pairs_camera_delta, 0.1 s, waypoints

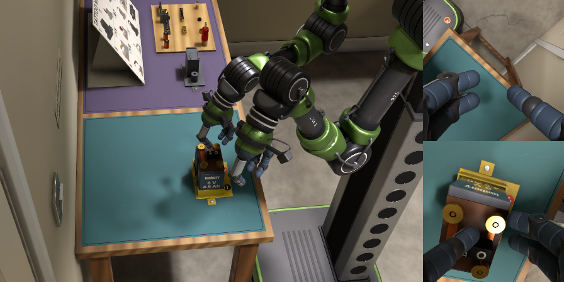R 13 -1 1636, -2 65 76, 87 -36 33, 25, tips 0 -22 146, 12 21 147, -12 21 147. L 77 71 1219, -6 66 75, -67 52 -52, 25, tips 0 21 145, 12 -21 147, -12 -20 147. Base. Camera 1365, 6 -66 -75

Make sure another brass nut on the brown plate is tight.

R: position x=+0 y=+0 z=+1 rotation rx=+0.1 ry=-0.3 rz=-0.3 grip=+1 thumb thumb_x=+0 thumb_y=+0 thumb_z=+0 index index_x=+0 index_y=+0 index_z=+0 middle middle_x=+0 middle_y=-1 middle_z=+0 | L: position x=+0 y=+1 z=+0 rotation rx=+0.3 ry=+0.4 rz=+0.1 grip=-1 thumb thumb_x=+0 thumb_y=+0 thumb_z=+0 index index_x=+0 index_y=+1 index_z=+0 middle middle_x=+0 middle_y=+0 middle_z=+0 | base forward=+1 left=+0 turn_left=+0.0
